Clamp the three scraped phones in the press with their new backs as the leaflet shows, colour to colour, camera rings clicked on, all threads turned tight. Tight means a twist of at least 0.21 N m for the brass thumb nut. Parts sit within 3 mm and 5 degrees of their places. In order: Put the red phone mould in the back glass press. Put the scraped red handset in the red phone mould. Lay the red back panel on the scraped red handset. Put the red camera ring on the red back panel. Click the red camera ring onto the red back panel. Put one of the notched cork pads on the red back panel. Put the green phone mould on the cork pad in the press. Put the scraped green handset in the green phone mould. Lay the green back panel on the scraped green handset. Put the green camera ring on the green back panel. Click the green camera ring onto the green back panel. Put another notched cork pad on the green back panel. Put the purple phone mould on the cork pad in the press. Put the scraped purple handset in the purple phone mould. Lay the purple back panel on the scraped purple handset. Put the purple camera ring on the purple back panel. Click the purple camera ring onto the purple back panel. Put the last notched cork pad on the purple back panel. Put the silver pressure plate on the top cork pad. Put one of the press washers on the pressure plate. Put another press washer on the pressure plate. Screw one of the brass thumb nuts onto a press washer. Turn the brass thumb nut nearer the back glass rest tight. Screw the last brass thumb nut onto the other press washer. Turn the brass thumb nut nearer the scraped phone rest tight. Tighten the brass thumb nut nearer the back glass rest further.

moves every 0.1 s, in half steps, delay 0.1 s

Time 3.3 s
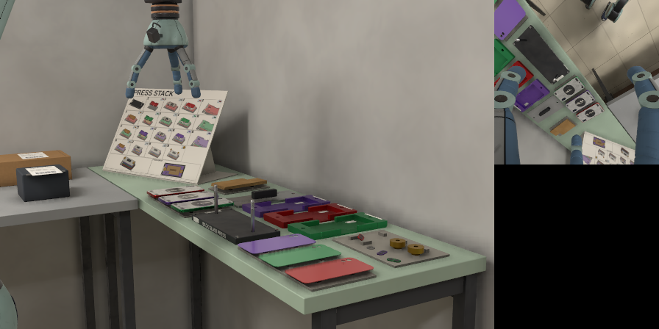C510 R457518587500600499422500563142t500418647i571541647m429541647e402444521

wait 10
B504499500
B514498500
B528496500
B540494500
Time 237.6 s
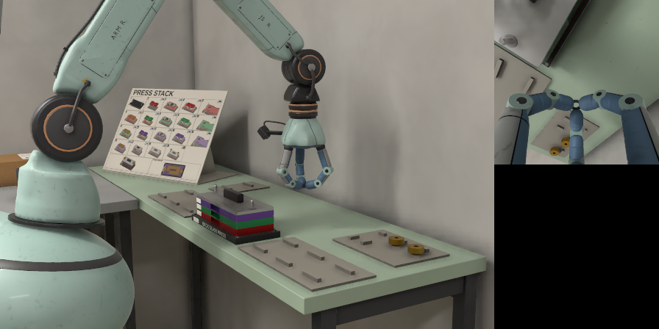C510 R525569573500600499583501556010t500487632i511506632m488507632e463451553

R408500554501506503500
R408500554501506503500
R408500554501504503500
R406500556501506503500
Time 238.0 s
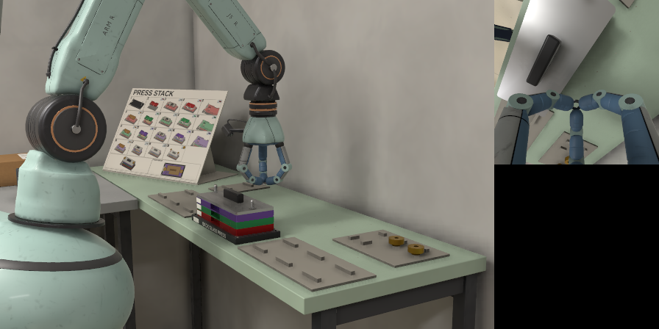C510 R505569585500600500586500552010t500487632i511506632m488507632e452446554

R408500554499506502500
R413500552500506500500
R430500541502504501500
R449500529501502503500
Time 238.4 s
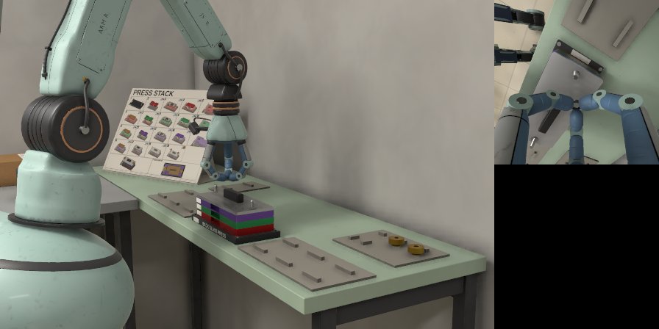C510 R485569596500600499588500548010t500487632i511506632m488507632e443443555

R472500518501502503500
R488500509
hold
hold
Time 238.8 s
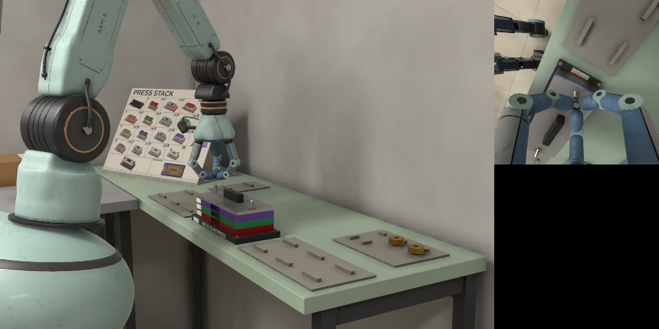C510 R480569600499600500588501547010t500487632i511506632m488507632e441443555

hold
R500510500
R501518498
R501518498
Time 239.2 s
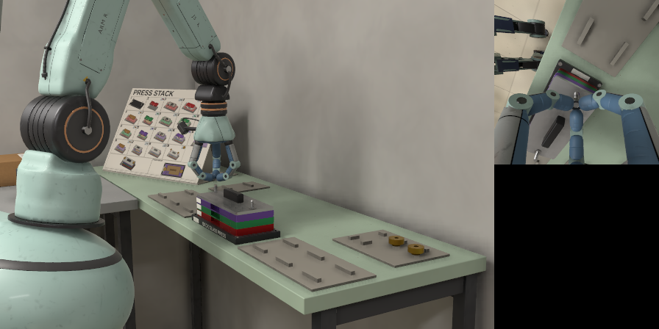C510 R480570599499600500588501547010t500487632i511506632m488507632e442443555

R500514500
hold
hold
hold
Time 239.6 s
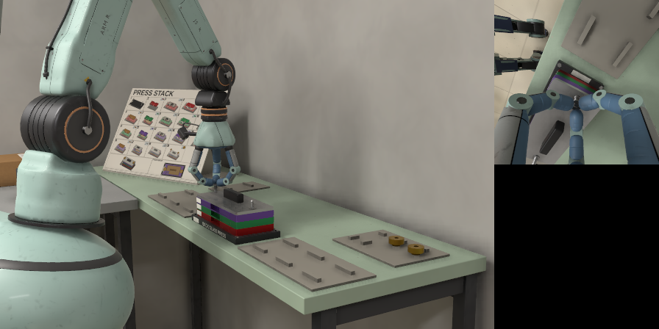C510 R480573599499600500588501547010t500487632i511506632m488507632e443444557

R500502500
R500504500
R500510500
R500514500
R500516500
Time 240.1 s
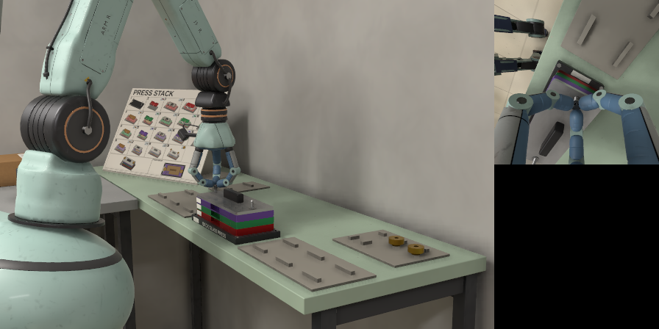C510 R480574599499600500588501547010t500487632i511506632m488507632e444444557

R500516500
R500510500
hold
hold
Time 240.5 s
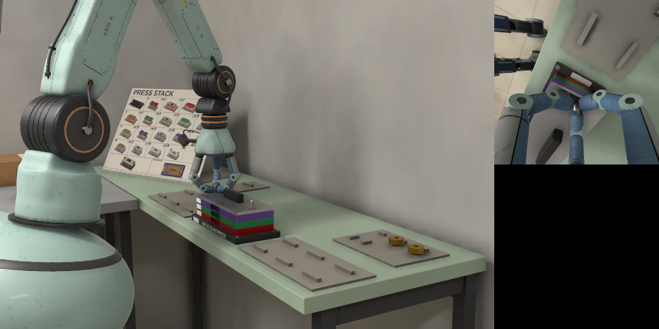C510 R480577599499600500588501547010t500487632i511506632m488507632e445445559

Rt500504498i493496495m507496496
Rt500501499i498499498m502499498
Rt500499500i501501500m499501500
Rt500497500i503502500m497502500
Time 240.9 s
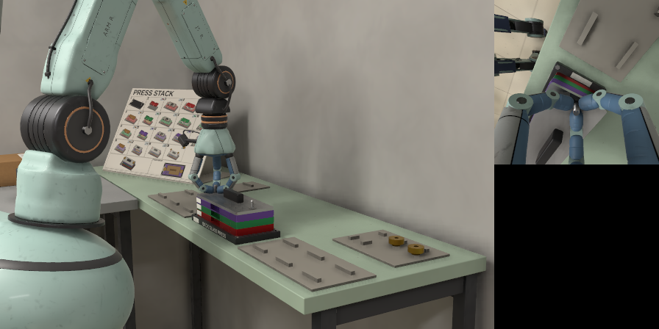C510 R480577599499600500588501547010t500487632i511506632m488507632e445445559

hold
Ri503502500m498501500
R500498500
R500482500
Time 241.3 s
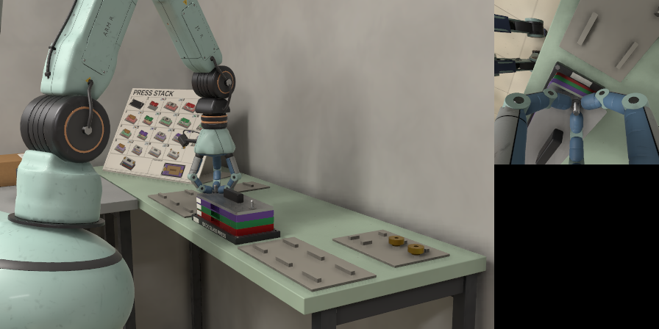C510 R480577599499600500588501547017t500484632i514508632m486508632e445445559

R500462500
R500448500
R500446500
R500466500
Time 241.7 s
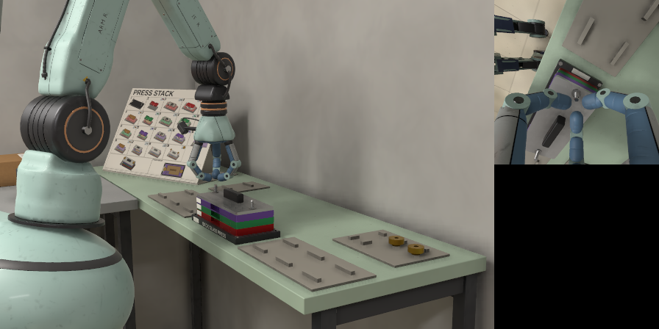C510 R480568599499600500588501547017t500484632i514508632m486508632e441443555

hold
R502500501
hold
Rt500499501i500500501m500500501
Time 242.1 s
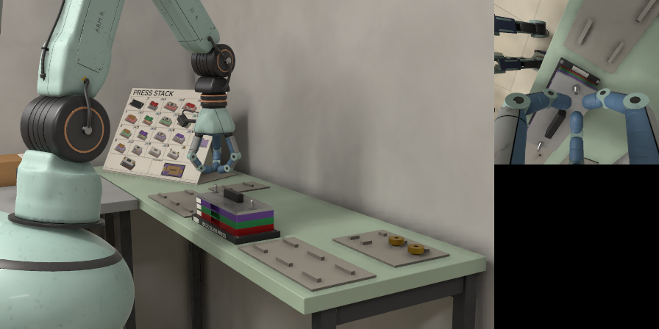C510 R480565599499600500588501547017t500484632i514508632m486508632e439442553

Rt500492507i507504507m493504507
Rt500475514i524514515m476514515
Rt500454515i542524515m458524515
Rt500447507i543525508m457525508
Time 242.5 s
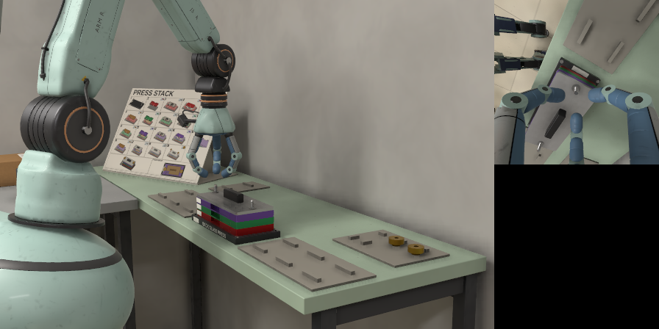C510 R480565599499600500588501547036t500474640i523513640m478513640e439442553

Ri534520499m466520499
Rt500479497
hold
Rm497502499
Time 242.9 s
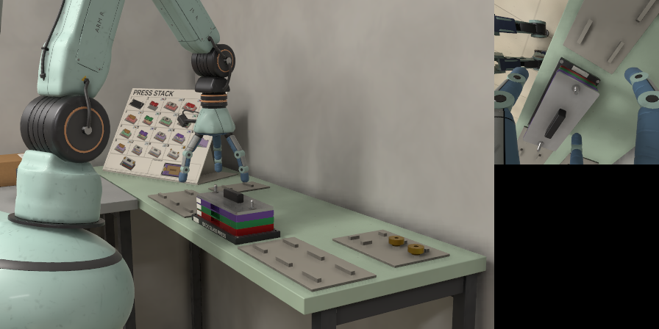C510 R480565599499600500588501547141t500421648i568539648m432539648e439442553

hold
R503500497t500506500i495497500m505497500
R525500483500498500500t500513500i490494500m511494500
R549500469500496500500i490494500m510494500
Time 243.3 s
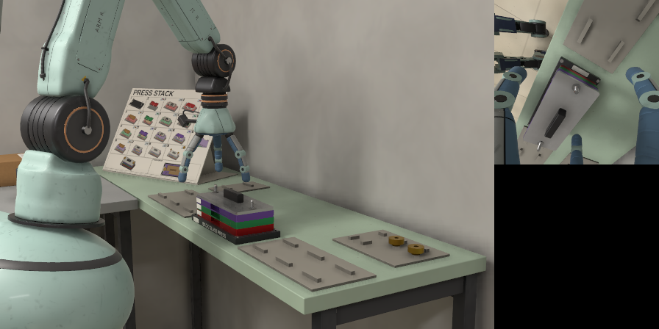C510 R481565599499600500588501547140t500422647i567539647m433539647e440442553

R574500454500494500500t500509499i491495499m509495499
R590500445498494499500t500506500i491495500m510494500
R593500442498494499500t500505500i490494500m510494500
R594500440499494497500t500506500i490494500m510494500
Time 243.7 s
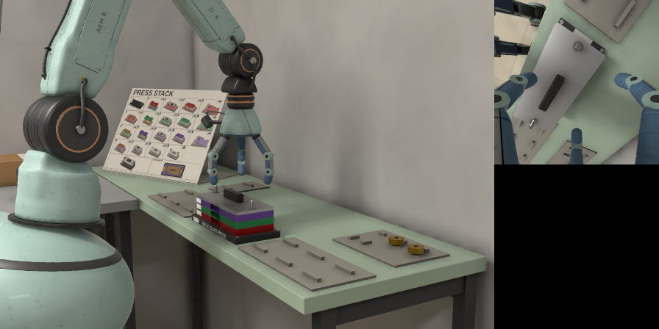C510 R495565590499600500586501550115t500433647i556533647m444532647e444443552

R596500441499494497500t500507500i490494500m510494500
R594500440498494499500t500508500i490494500m510494500
R594500440500492500500t500508500i490494500m510494500
R593500442501492498500t500508500i490494500m510494500
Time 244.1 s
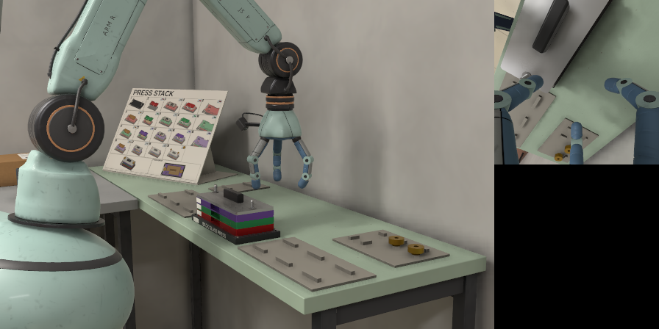C510 R516565577499600500584501555090t500442647i544525647m457525647e455447552

R593500442499494497500t500509500i490494500m510494500
R593502442499494497500t500509500i489494500m510494500
R596506441499494497500t500511500i489494500m511494500
R594510440498494499500t500512500i495497500m505497500
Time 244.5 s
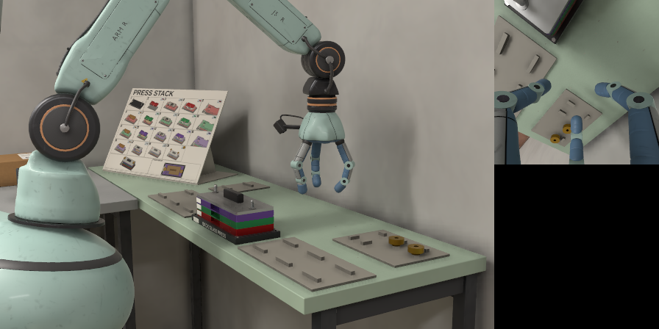C510 R536565564499600500581501559065t500453647i532518647m468518647e467452550

R590520443498494499500t500512500i495497500m505497500
R587532446499494497500t500513500
R582546449501494498500t500505499i492495498m508496498
R576554453501494498500t500516494i478487490m522487490
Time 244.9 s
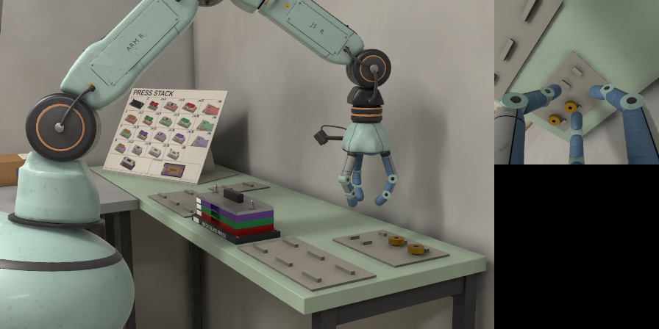C510 R556569551499600500578501563044t500468647i525514647m475514647e482463546

R560548464499494497500t500507498i493496497m507496497
R541536474t500500501i507504502m493504502
R522520487
R510508495t500496502
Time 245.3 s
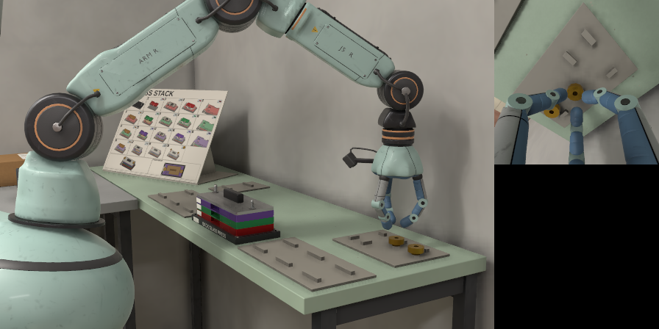C510 R570580542499600499575501566028t500476645i518510645m482510644e494475542

hold
hold
hold
R496514501
R494526500
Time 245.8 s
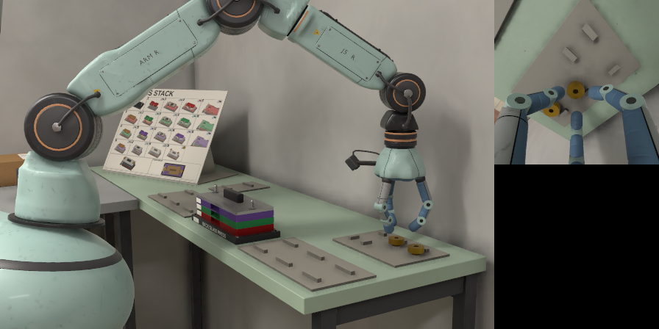C510 R571580542499600499575501566038t500473647i523513646m477514646e495476541

R496528499
R500524500
R500520500
R500516500
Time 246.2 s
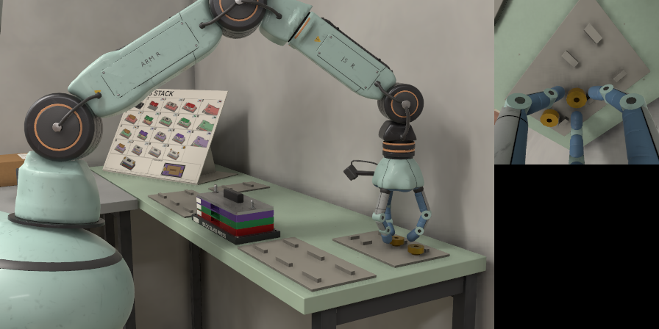C510 R570586542499600499575501566038t500473647i523513646m477514646e496478542

hold
R500502500
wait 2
Rt500505500i491495500m509495500
hold
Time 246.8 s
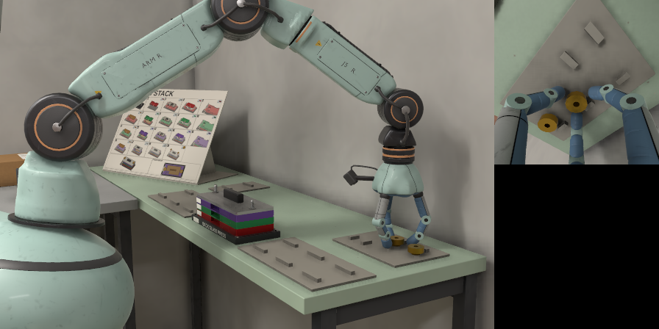C510 R570588542499600499575501566038t500473647i523513646m477514646e496479542

Rt500505500i496498500m504498500
Rt500505500i495497500
Rt500504499i494497498m505497498
Rt500511495i484491492m516490492
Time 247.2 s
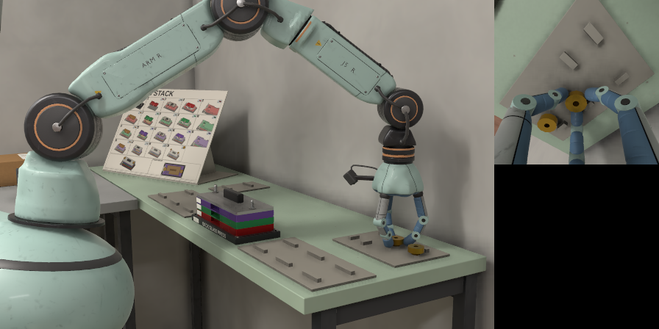C510 R570588542499600500575501566027t500479647i518511647m482511647e496479542

Rt500518490i475486484m525485484
Rt500520489i474485482m526484482
R500492500t500519490i474486483
R500480500i475486484m525485483
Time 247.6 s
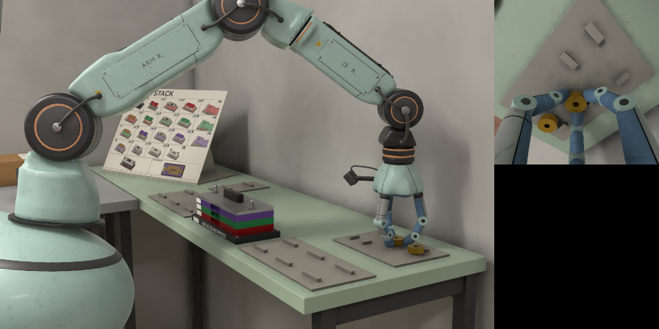C510 R570588542499600499575501566023t500480646i516509646m484510646e496479542

R500470500
R500468500
R500480500
R500494500
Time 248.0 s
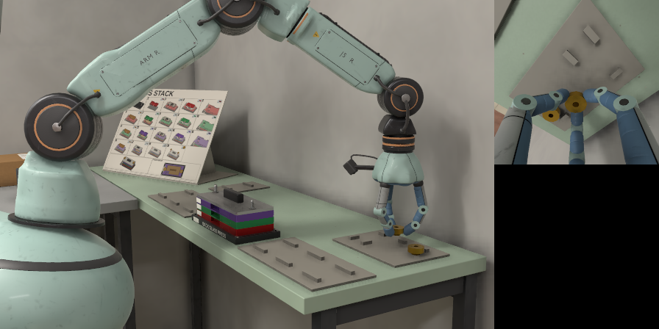C510 R570582542500600499575501566023t500480646i516509646m484510646e495476541

hold
hold
R478482507502486501500
R453464513502468501500
R439452516500448500500
